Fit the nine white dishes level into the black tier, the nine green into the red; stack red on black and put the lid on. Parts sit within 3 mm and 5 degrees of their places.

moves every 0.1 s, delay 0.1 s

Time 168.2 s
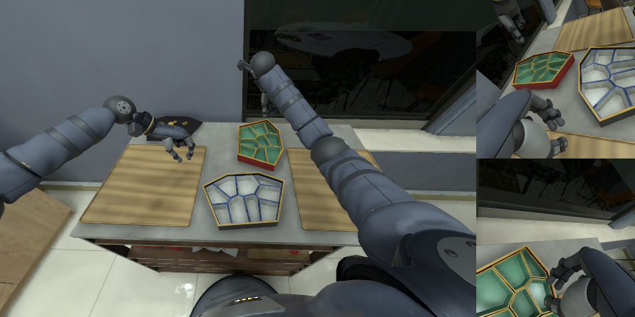C550 R532596389494599491567510573014t515532624i524561626m506561626r490540566l479539560e569579320 L454609340512597480414500448014t515468625i524439625m507438625r490460566l479461560e388565271 E484549

R515476484497487497500e536472499
R509484489498491498500e522481499
R504493495
R501499500499499500500
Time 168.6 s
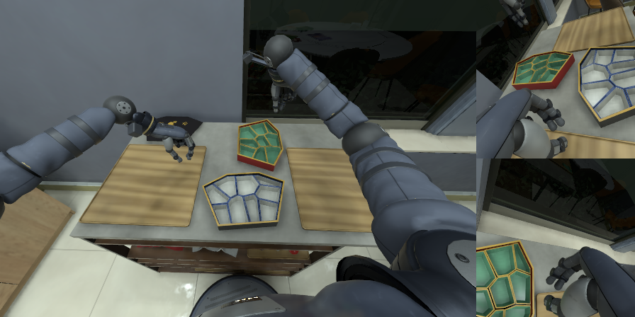C550 R537587383500599487554510584014t515532624i524561626m506561626r490540566l479539560e579571320 L454609340512597480414500448014t515468625i524439625m507438625r490460566l479461560e388565271 E484549

hold
hold
R500497499 L500497500
R500490499e500492500 L500491500e499490500
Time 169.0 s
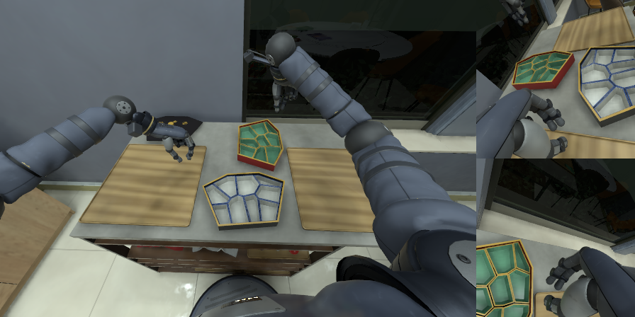C550 R538587383500599487553511584014t515532624i524561626m506561626r490540566l479539560e579570320 L454609340512597480414500448014t515468625i524439625m507438625r490460566l479461560e388565271 E484549

R499483500e499484500 L500483500e499483500
R500477500e499479500 L500477499e499480499
R500477499e499479500 L500477499e500479499
R500480500e500480500 L500480500e500479500
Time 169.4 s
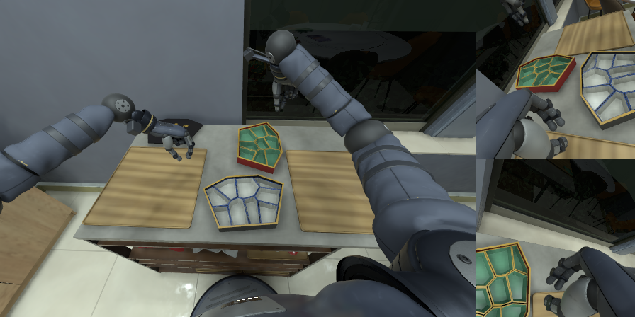C550 R538586382500599487554511584014t515532624i524561626m506561626r490540566l479539560e579569320 L454608340512597480414500448014t515468625i524439625m507438625r490460566l479461560e388563271 E484549

R500488500e501484499 L500488500e500484500
hold
hold
hold
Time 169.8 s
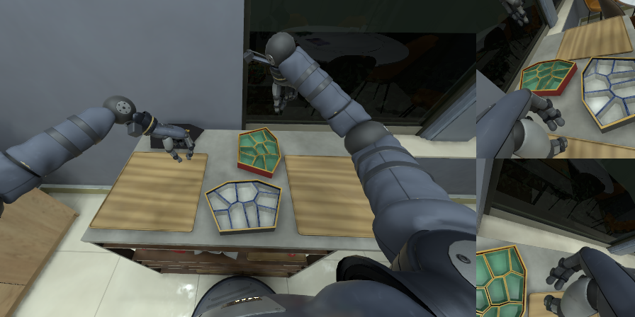C550 R537587382500599487554511584014t515532624i524561626m506561626r490540566l479539560e579571320 L454609340512597480414500448014t515468625i524439625m507438625r490460566l479461560e388565271 E484549

hold
hold
B500500498
B500500489
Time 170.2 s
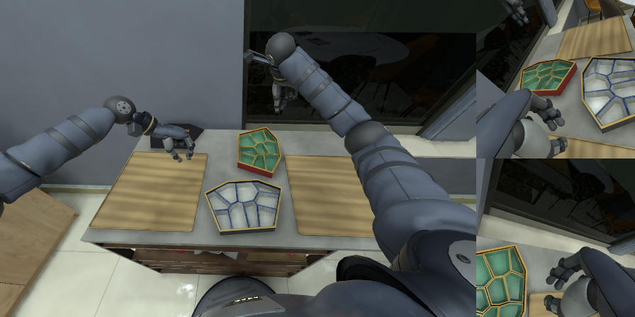C550 R538587382500599487554511584014t515532624i524561626m506561626r490540566l479539560e579571320 L454609340512597480414500448014t515468625i524439625m507438625r490460566l479461560e388565271 E484549

B500500476
R502500500 L502499500 B500500461
R504500500 B500500449
L503499501500500500500 B500500439
